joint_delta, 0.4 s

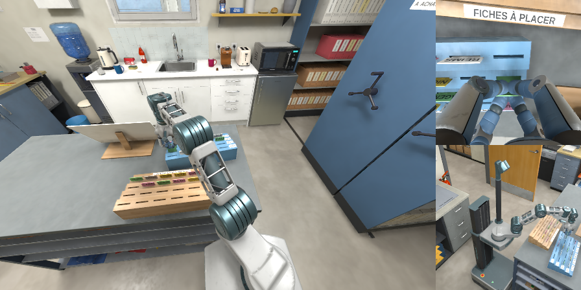R joints -35 3 40 60 0 76 -21, 620 360 140, 5 3 -100, 61 79 5, 3, tips 0 -11 157, 11 0 157, 0 11 157, -11 0 157. Torso joints 588. Base. Camera 21 156 704, 71 -6 -70, -9 -100 0

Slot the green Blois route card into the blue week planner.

R499501513532500454500497t500510495i485500492m500485492r515500492 B500500500
